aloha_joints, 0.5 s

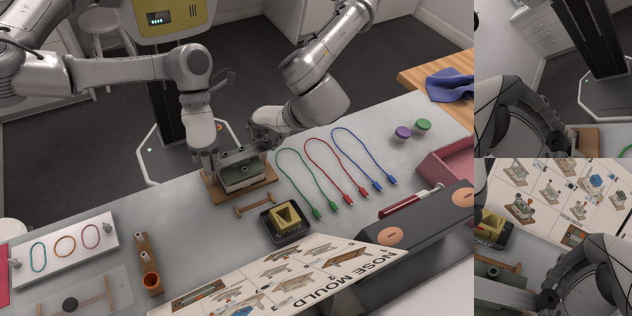R joints 86 47 -91 128 48 -90 121, 591 -72 117, 2 2 -100, 96 -27 2, 21, tips 15 31 134, 26 68 136, 6 68 135, -11 46 60. L joints 84 43 -75 87 129 -85 -89, 591 79 116, 1 -1 -100, 84 55 0, 21, tips 15 -31 134, 25 -68 135, 7 -69 135, -11 -46 60. Torso joints 674. Base. Camera 1002 -201 716, -53 26 -81, 42 91 1
[1.471, 0.743, -1.301, 1.515, 2.253, -1.483, -1.546, 0.21, 0.015, -0.031, 0.134, 0.025, -0.068, 0.135, 0.007, -0.069, 0.135, -0.011, -0.046, 0.060, 1.500, 0.823, -1.586, 2.239, 0.838, -1.566, 2.104, 0.20, 0.015, 0.031, 0.134, 0.026, 0.068, 0.136, 0.006, 0.068, 0.135, -0.011, 0.046, 0.060, 0.674, 0.000, 0.000, 0.000]

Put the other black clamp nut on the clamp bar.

[1.502, 0.606, -1.304, 1.402, 2.197, -1.784, -1.933, 0.23, 0.015, -0.030, 0.134, 0.026, -0.070, 0.136, 0.007, -0.070, 0.135, -0.011, -0.046, 0.060, 1.502, 0.784, -1.570, 2.218, 0.890, -1.654, 2.202, 0.23, 0.015, 0.029, 0.134, 0.026, 0.069, 0.136, 0.006, 0.069, 0.135, -0.011, 0.046, 0.060, 0.675, 0.000, 0.000, 0.000]
